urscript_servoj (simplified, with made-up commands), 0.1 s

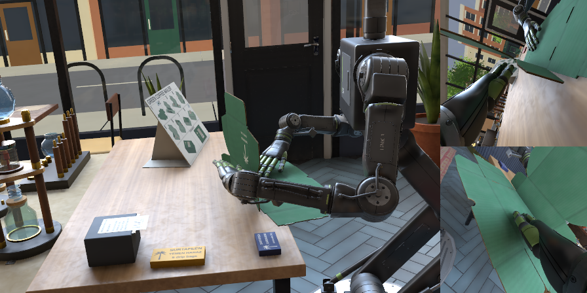R joints -11 31 -16 125 52 -62 -36, 317 -111 749, 11 16 -98, 46 86 19, 30, tips 56 104 74, 27 144 97, 4 154 101, -18 145 97, -40 124 84. L joints 8 39 -8 96 104 -60 -102, 470 201 825, 55 -41 -73, 7 89 -45, 32, tips 55 -104 75, 39 -148 89, 4 -154 102, -17 -145 97, -40 -123 85. Torso joints 389. Base. Camera 302 1349 1329, 14 -95 -29, -99 -12 -7
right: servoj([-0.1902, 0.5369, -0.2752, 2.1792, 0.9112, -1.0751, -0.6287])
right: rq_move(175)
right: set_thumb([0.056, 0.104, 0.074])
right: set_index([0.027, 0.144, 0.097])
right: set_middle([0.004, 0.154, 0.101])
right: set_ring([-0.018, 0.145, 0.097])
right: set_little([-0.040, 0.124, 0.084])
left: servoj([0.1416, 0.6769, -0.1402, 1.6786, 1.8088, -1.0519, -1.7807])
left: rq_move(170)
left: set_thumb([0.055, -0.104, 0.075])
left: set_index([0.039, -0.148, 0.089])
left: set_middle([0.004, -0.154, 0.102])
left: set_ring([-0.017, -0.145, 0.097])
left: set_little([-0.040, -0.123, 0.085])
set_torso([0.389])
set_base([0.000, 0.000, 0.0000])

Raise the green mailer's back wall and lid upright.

right: servoj([-0.1702, 0.5274, -0.2903, 2.1679, 0.8666, -1.1185, -0.5875])
right: rq_move(214)
right: set_thumb([0.055, 0.104, 0.074])
right: set_index([0.027, 0.143, 0.097])
right: set_middle([-0.003, 0.139, 0.115])
right: set_little([-0.040, 0.125, 0.084])
left: servoj([0.0871, 0.7339, -0.0562, 1.6473, 1.8664, -1.0754, -1.7577])
left: rq_move(176)
left: set_index([0.030, -0.143, 0.097])
left: set_middle([0.004, -0.153, 0.103])
left: set_little([-0.039, -0.122, 0.085])
